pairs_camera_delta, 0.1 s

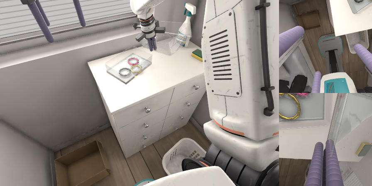R 75 -250 739, 25 47 84, -17 -84 52, 9. L -236 -196 395, 0 65 76, 88 -36 31, 116. Camera 548, 0 -65 -76

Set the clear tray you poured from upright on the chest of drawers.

R: position x=+4 y=-25 z=+16 rotation rx=+1.9 ry=-1.6 rz=+6.6 grip=-9 | L: position x=+0 y=+0 z=+0
